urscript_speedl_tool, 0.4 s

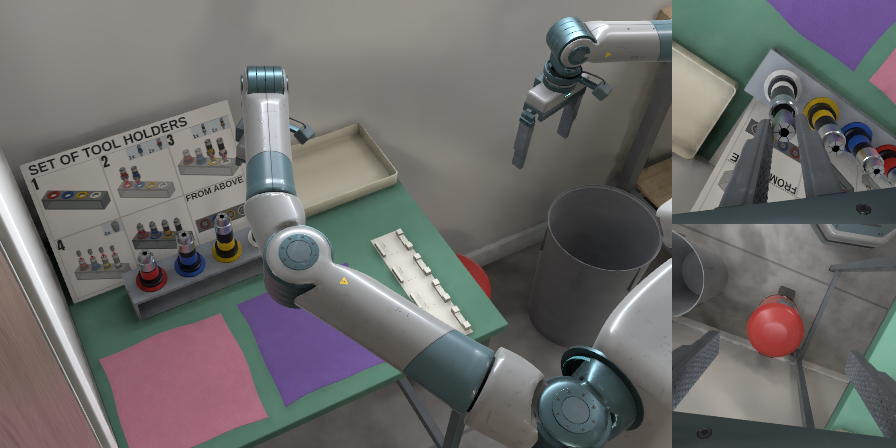R 430 1157 1178, 0 100 0, -77 0 -64, 128. L -136 1148 1049, -10 99 3, -33 0 -95, 23. Base. Camera 1366, 1 77 64, 100 -1 0

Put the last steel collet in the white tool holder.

speedl(in_tool([0.000, 0.000, 0.000, 0.00, 0.00, 0.00]), a=5) # right
rq_move(0) # right
speedl(in_tool([0.004, 0.000, 0.038, 0.00, -0.01, 0.01]), a=5) # left
rq_move(255) # left
set_base([0.000, 0.000, 0.000])
